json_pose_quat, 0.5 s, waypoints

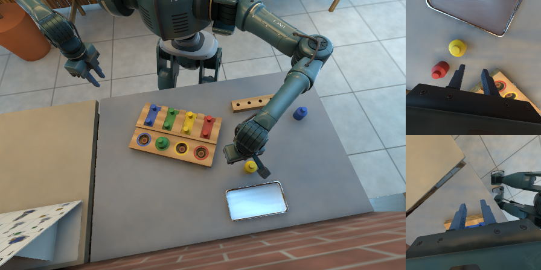R 361 -201 172, 0 0 -100, -100 -3 0, 32. L 499 376 99, 0 -1 -100, 53 -84 1, 38. Base. Camera 694 323 728, -36 -13 -92, -28 96 -3
{"right": {"position": [0.361, -0.201, 0.172], "rotation": [0.001, 0.718, -0.696, -0.001], "gripper": 0.032}, "left": {"position": [0.499, 0.376, 0.099], "rotation": [0.006, 0.960, 0.279, -0.001], "gripper": 0.038}, "base": [0.000, 0.000, 0.000]}

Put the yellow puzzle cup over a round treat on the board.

{"left": {"position": [0.499, 0.432, 0.087], "rotation": [0.007, 0.960, 0.278, 0.002]}}
